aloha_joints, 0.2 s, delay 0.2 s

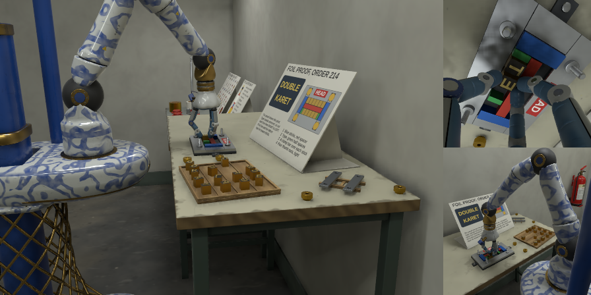R joints 0 21 25 119 -14 40 34, 430 146 42, 4 1 -100, 100 0 4, 14, tips 0 -28 146, 7 4 147, -7 4 147. Torso joints 507. Base. Camera 291 -1189 359, 13 96 -26, 99 -14 -2
[-0.004, 0.369, 0.432, 2.080, -0.242, 0.698, 0.596, 0.10, 0.000, -0.028, 0.146, 0.007, 0.004, 0.147, -0.007, 0.004, 0.147, 0.507, 0.000, 0.000, 0.000]

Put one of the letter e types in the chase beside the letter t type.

[-0.014, 0.377, 0.429, 2.077, -0.248, 0.693, 0.607, 0.00, 0.000, -0.021, 0.144, 0.005, -0.001, 0.144, -0.004, 0.000, 0.145, 0.507, 0.000, 0.000, 0.000]
